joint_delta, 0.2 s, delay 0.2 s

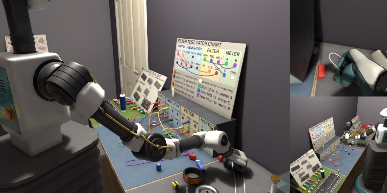R joints 31 22 47 0 -43 54, 578 -504 -5, 22 14 -97, 58 -81 1, 2, tips 18 30 105, 20 51 108, 6 44 74, -10 40 66, -21 39 60. Torso joints 446. Base. Camera -331 -705 637, 75 58 -32, 60 -80 -3

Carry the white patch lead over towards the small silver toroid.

R503498491499505500498t500503500i500497499m501500497r500500497l501500497 B500500500
